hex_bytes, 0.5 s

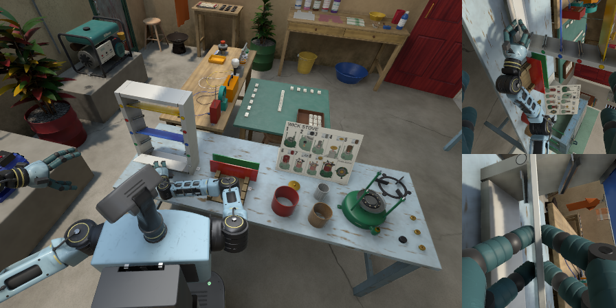R -358 970 803, -38 24 89, 17 -93 32, 0, tips 18 -9 130, 19 6 130, -19 7 130, -19 -9 130. L -543 661 518, 50 55 67, 25 -84 49, 112, tips 19 66 131, 19 -66 131, -19 -66 131, -19 66 131. Base. Camera 1098, 2 73 68, 100 -3 0

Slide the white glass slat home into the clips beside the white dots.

72D7CC99D81976D7C4FFD800800800800800800800800800800800800800800800800800800000800800800800800800800800800800800800800800800
